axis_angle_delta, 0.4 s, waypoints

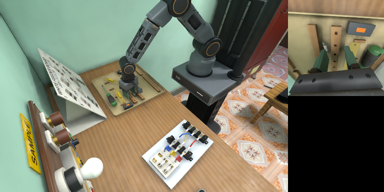R 483 -126 841, 0 0 -100, 98 21 0, 45. Base. Camera 796 447 1484, -41 -56 -72, -81 58 0

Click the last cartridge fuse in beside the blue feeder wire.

position: -0.1 0.0 -1.7; rotation: -0.47 -0.73 0.50 0.1
base: 0.0 0.0 0.0
